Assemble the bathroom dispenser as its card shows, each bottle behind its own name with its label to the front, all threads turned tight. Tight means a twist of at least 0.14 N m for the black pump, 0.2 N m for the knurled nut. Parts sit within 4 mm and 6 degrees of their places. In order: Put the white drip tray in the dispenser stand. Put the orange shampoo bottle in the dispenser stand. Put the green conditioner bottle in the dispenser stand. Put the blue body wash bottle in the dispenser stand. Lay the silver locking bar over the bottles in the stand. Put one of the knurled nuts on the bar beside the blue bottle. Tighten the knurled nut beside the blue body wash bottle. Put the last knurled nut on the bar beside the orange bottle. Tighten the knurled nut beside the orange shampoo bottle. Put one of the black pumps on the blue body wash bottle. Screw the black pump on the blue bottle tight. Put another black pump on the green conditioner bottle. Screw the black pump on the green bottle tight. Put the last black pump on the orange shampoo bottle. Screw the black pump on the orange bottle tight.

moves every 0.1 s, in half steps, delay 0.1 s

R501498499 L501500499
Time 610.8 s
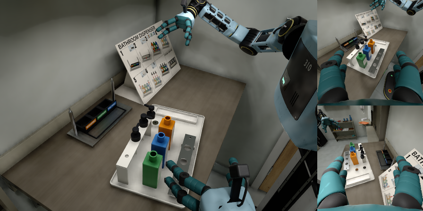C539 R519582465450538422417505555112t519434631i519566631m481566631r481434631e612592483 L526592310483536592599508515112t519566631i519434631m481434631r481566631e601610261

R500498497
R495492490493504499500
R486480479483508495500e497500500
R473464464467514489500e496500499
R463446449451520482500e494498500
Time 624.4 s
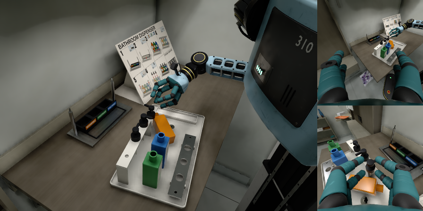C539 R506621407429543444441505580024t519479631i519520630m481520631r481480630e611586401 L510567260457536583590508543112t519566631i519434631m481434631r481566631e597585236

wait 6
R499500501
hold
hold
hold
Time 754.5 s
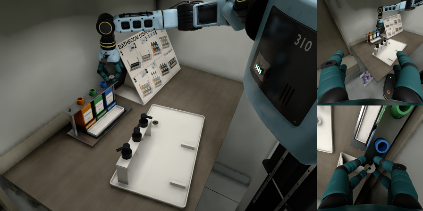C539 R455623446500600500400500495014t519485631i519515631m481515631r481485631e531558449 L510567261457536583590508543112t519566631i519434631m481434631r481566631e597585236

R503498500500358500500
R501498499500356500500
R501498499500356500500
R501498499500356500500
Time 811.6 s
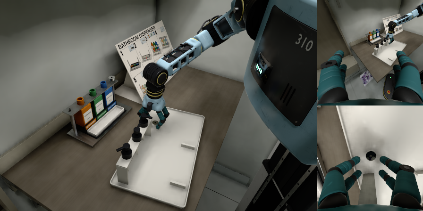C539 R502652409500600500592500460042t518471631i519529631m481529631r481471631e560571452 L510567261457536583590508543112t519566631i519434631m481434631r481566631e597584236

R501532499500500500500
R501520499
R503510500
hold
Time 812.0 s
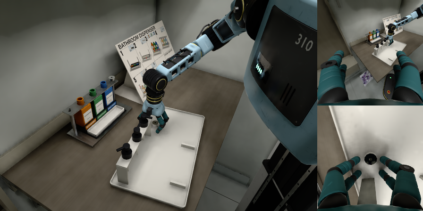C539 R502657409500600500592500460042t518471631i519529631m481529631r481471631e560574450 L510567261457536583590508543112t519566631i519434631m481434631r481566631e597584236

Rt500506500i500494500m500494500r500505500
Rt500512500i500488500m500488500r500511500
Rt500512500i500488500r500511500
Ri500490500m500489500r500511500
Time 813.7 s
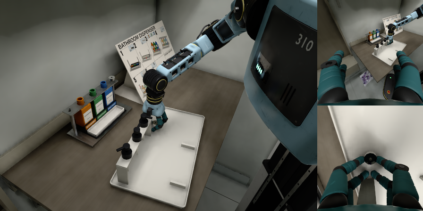C539 R502657409500600500592500460021t519482631i519519631m481509629r481490629e560574450 L510567261457536583590508543112t519566631i519434631m481434631r481566631e597584236

R501494501i500488496m500498499r500502499
R501480501t500505499i500491498m500502501r500498501
R496458504
R488434508
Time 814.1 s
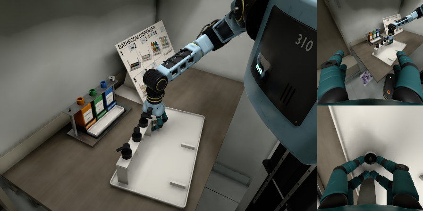C539 R502656409500600500592500460020t519482631i519519631m481507628r481491628e560574451 L510567261457536583590508543112t519566631i519434631m481434631r481566631e597584236

R465418514
R433412525500502500500t500507498i500489497m500499500r500501500
R402414524t500508497i501488496m500497499r500503499
R380420512499504499500t500509497i501486495m500495498r500505498
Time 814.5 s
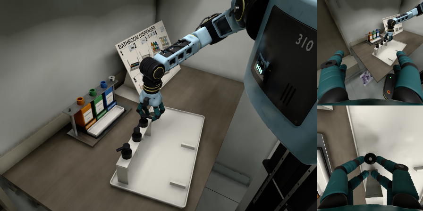C539 R497644411500600500592500460021t519482631i519519632m481509629r481489629e557569453 L510567261457536583590508543112t519566631i519434631m481434631r481566631e597584236

R369426491t500508497i501488495m500498499r500502499
R367430470500504500500t500505499i501491497m500503501r500498501
R367432456501504501500t500506498i501490496m500501500r500499500
R366434447501504501500t500507498i501488496m500499500r500501500
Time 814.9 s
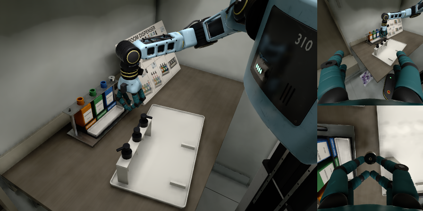C539 R476632411501600499591499458020t519483631i519519631m481507628r481492628e544574447 L510567261457536583590508543112t519566631i519434631m481434631r481566631e597584236

R368436446501504501500t500509497i501486495m500497499r500503499
R369436447t500510496i501485494m500495498r500504498
R378440449t500511496i501483494m500495498r500505498
R391446456502502504500i501482493m500495497r500505497
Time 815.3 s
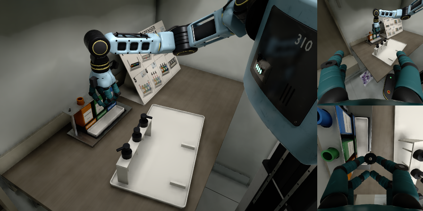C539 R454622403502600499590498456020t519483631i519519631m481506628r481492628e524574432 L510567261457536583590508543112t519566631i519434631m481434631r481566631e597584236

R412456462i501482493
R435466473502502504500i501482493r500505498
R460478485i501482493
R480488492
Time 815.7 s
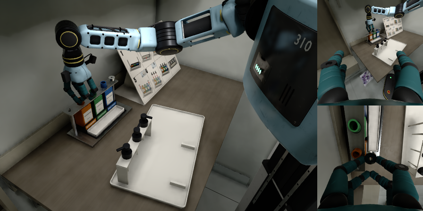C539 R438614396501600500589499455019t519483631i519518631m481506627r481493627e510567420 L510567260457536583590508543112t519566631i519434631m481434631r481566631e597584237

Rt500509497i501485494m500498499r500502499
Rt500505498i501490497m500502501r500497501
Rt500504499i501492498m500504502r500496502
Ri501491498
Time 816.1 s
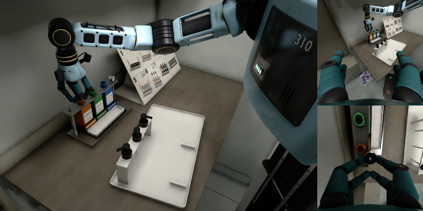C539 R435613395500600500589500455020t519483631i519519631m481506627r481492628e508566417 L510567261457536583590508543112t519566631i519434631m481434631r481566631e597584237

Ri501491497r500498501
Ri501491497 B508502500
B519506499
B525508499
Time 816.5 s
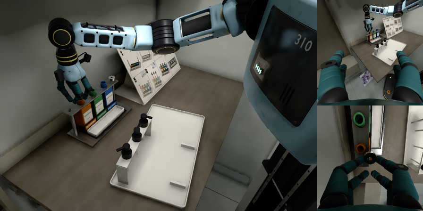C539 R435612395500600500589500455020t519482631i519519631m481509629r481489629e507566417 L510567260457536583590508543112t519566631i519434631m481434631r481566631e596584236

Ri501492497 B522507500
hold
Ri501492497
Ri501492498
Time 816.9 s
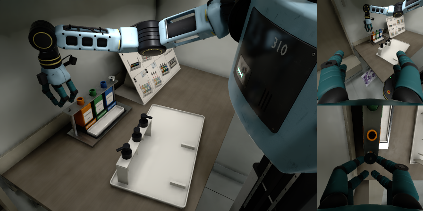C539 R424614391501600500589499455020t519482631i519519631m481509629r481489629e499566414 L498568256457536583590507543112t519566631i519434631m481434631r481566631e588584233

Ri501492498
Ri501492498
Ri501491497
Ri501491497
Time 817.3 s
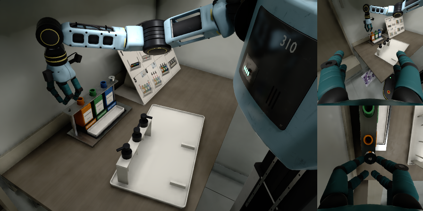C539 R428612392500600500589500455021t519482631i519519631m481509629r481489629e500566414 L503566258457536583590508543112t519566631i519434631m481434631r481566631e588584233

Ri501491497
Ri501492497
Ri502492497
Ri502492497
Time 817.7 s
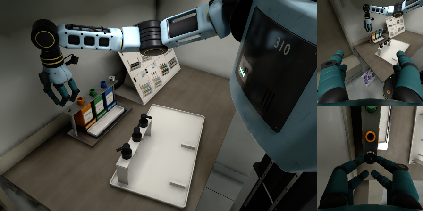C539 R426613391500600500589500455020t519482631i519519631m481509629r481489629e500566414 L501567257457536583590508543112t519566631i519434631m481434631r481566631e588584233

Ri502492498
Ri502492498
Ri502492498
R501504499i502491497
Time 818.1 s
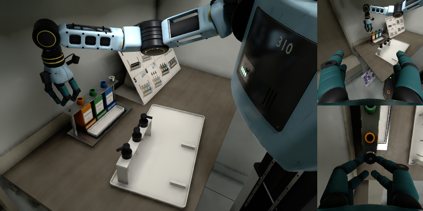C539 R426613392500600500589500455021t519482631i519519631m481509629r481489629e500566414 L501567257457536583590508543112t519566631i519434631m481434631r481566631e588584233

R497512492500502500500i502491497
R491522486500504500500i502491497
R490530485i502492498
R492528488t500506498i502491497m500499499r500501499
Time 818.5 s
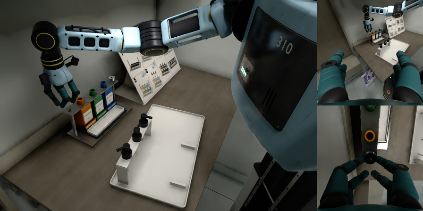C539 R426615391500600500589500454020t519482631i519519631m481510629r481489629e499566412 L501567257457536583590508543112t519566631i519434631m481434631r481566631e588584233

Rt500507498i502489497m500497499r500502499
Rt500508497i502487495m500496498r500504498
R503500500t500505498i502492497m500501500r500499500
Ri502492498m500502501
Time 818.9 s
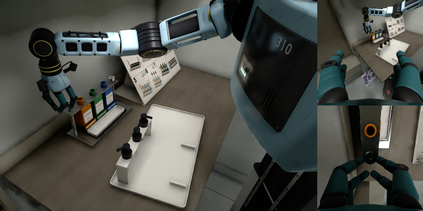C539 R424618389500600500588500453020t519482631i519519631m481507628r481491628e498566410 L501567257457536583590508543112t519566631i519434631m481434631r481566631e588584233

R501500501500502500500i502492498
Ri502491498
Ri502491497
Ri502491497
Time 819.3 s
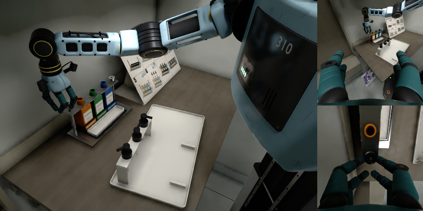C539 R424618389500600500588500453020t519483631i519519631m481509629r481489628e498566410 L501567257457536583590508543112t519566631i519434631m481434631r481566631e588584233

R503502500i502491497
R503506500i502491497
R500510500i502491497
R501512501i502491497
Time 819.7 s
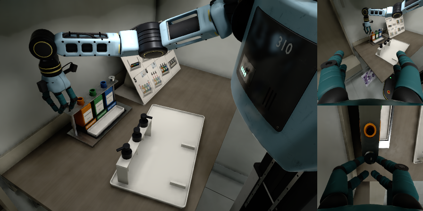C539 R424619389500600500588500453020t519482631i519519631m481509629r481489628e498566409 L501567257457536583590508543112t519566631i519434631m481434631r481566631e588584233

R501512501i502491497
R504512501i502491497
R504512501i502491497
R501512501i502491497
